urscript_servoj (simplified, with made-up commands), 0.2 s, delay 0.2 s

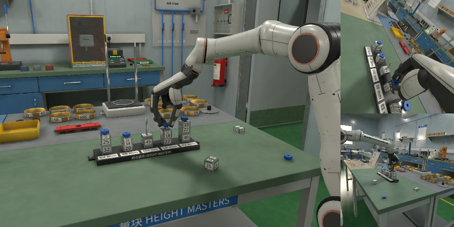R joints -6 17 84 10 61 -63, 686 168 887, -2 1 -100, 75 67 -1, 17, tips 22 48 176, 34 86 178, 8 86 177, -14 61 79, -31 59 72. Torso joints 267. Base. Camera -243 532 1219, 89 -36 -29, -38 -93 1
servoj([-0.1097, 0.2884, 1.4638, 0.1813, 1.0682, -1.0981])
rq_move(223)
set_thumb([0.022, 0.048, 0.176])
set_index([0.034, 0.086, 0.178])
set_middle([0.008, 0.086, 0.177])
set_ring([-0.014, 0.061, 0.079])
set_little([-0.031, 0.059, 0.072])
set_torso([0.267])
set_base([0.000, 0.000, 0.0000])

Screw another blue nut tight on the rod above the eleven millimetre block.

servoj([-0.1242, 0.2695, 1.5075, 0.1617, 0.9961, -0.9833])
rq_move(252)
set_thumb([0.023, 0.063, 0.172])
set_index([0.033, 0.077, 0.176])
set_middle([0.008, 0.080, 0.175])
set_ring([-0.015, 0.061, 0.079])
set_little([-0.030, 0.059, 0.072])
set_base([0.000, 0.000, -0.0003])
